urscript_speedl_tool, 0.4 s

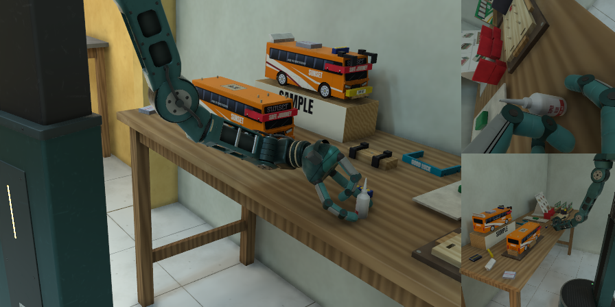R 289 442 909, 72 47 -52, -38 89 27, 64, tips 0 29 107, 40 23 154, -40 23 154. Base. Camera 481, 1 36 93, 100 -3 0

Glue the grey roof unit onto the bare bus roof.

speedl(in_tool([-0.002, -0.004, -0.043, 0.01, 0.01, 0.03]), a=5)
rq_move(119)
set_thumb([0.000, 0.000, 0.000])
set_index([0.018, 0.012, -0.003])
set_middle([-0.018, 0.009, -0.003])
set_base([0.000, 0.000, 0.000])
